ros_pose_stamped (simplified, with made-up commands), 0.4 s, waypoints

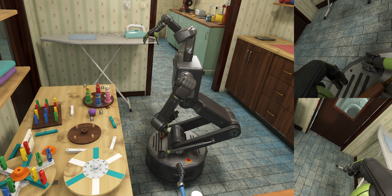R 285 -401 987, 0 0 -100, 100 0 0, 96, tips 15 -12 123, 21 106 124, 4 106 125, -13 107 122, -28 104 102. L 130 -64 328, -8 4 -100, -83 55 9, 41, tips 15 -19 124, 23 -74 125, 6 -74 125, -10 -40 66, -22 -39 60. Base. Camera 231 1383 1437, 3 -87 -49, -100 -6 5
right_pose: {position: {x: 0.2850, y: -0.4008, z: 0.9871}, orientation: {x: -0.707, y: -0.707, z: -0.001, w: 0.000}}
right_gripper: {position: 0.0960}
right_thumb: {thumb_x: 0.0149, thumb_y: -0.0121, thumb_z: 0.1231}
right_index: {index_x: 0.0211, index_y: 0.1057, index_z: 0.1242}
right_middle: {middle_x: 0.0039, middle_y: 0.1063, middle_z: 0.1253}
right_ring: {ring_x: -0.0125, ring_y: 0.1067, ring_z: 0.1216}
right_little: {little_x: -0.0282, little_y: 0.1044, little_z: 0.1022}
left_pose: {position: {x: 0.1301, y: -0.0642, z: 0.3278}, orientation: {x: 0.474, y: -0.880, z: -0.036, w: 0.023}}
left_gripper: {position: 0.0407}
left_thumb: {thumb_x: 0.0148, thumb_y: -0.0187, thumb_z: 0.1242}
left_index: {index_x: 0.0234, index_y: -0.0745, index_z: 0.1252}
left_middle: {middle_x: 0.0060, middle_y: -0.0745, middle_z: 0.1250}
left_ring: {ring_x: -0.0099, ring_y: -0.0400, ring_z: 0.0662}
left_little: {little_x: -0.0217, little_y: -0.0386, little_z: 0.0597}
base: {forward: 0.0000, left: 0.0000, turn_left: 0.000}

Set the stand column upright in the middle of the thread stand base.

right_pose: {position: {x: 0.2849, y: -0.4007, z: 0.9870}, orientation: {x: -0.707, y: -0.707, z: -0.001, w: 0.001}}
left_pose: {position: {x: 0.1238, y: -0.0653, z: 0.3141}, orientation: {x: 0.474, y: -0.879, z: -0.035, w: 0.023}}
left_thumb: {thumb_x: 0.0149, thumb_y: -0.0187, thumb_z: 0.1242}
left_ring: {ring_x: -0.0099, ring_y: -0.0401, ring_z: 0.0663}
left_little: {little_x: -0.0214, little_y: -0.0391, little_z: 0.0593}
